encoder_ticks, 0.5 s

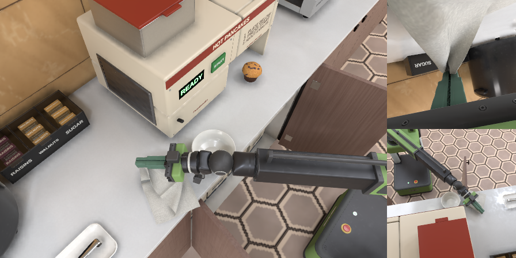R joints -37 301 -8 -13 8, 914 632 87, 80 56 -22, -57 82 0, 2. Torso joints 473. Camera 503 858 953, 36 -42 -84, -75 -66 1
1631,301,1957,1901,2140,2,473

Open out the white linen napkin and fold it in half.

1674,355,2063,1777,2031,0,473
